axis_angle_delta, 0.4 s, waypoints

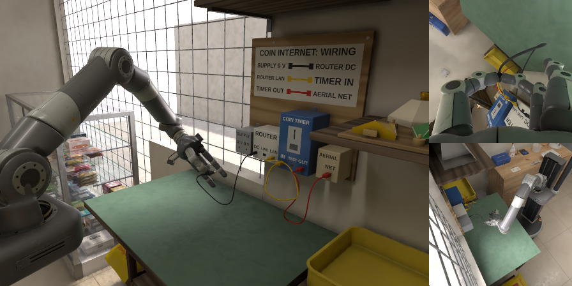R 634 -98 987, -19 -83 -52, 83 14 -54, 4, tips 0 -16 159, 30 95 176, 0 11 161, -30 95 176. Camera -170 -693 1384, 79 55 -27, 58 -82 0

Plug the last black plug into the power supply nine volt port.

position: 3.6 -0.4 1.9; rotation: -0.12 0.57 0.81 26.1; gripper: 0.0; thumb: 0.0 2.0 -1.3; index: 0.0 0.0 0.0; middle: 0.0 -3.0 -2.3; ring: 0.0 0.0 0.0
